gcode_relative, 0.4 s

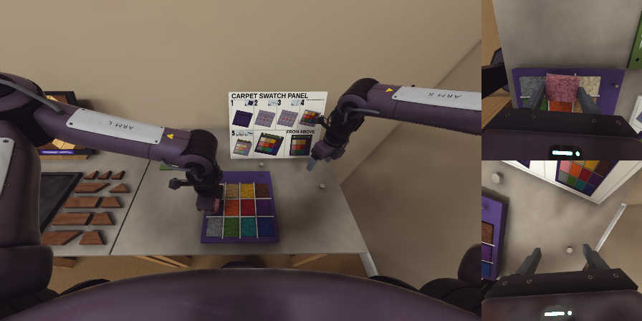R 505 -310 941, 0 0 -100, 44 -90 0, 84. L 366 100 907, 7 6 -100, 100 -7 6, 64. Base. Head -1 52. Camera 132 -3 1439, 62 0 -79, -1 -100 0

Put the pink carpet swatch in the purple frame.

T2 G91 G1 X2.3 Y-12.7 Z-14.5 A0.3 B-0.3 C3.1 S51.6
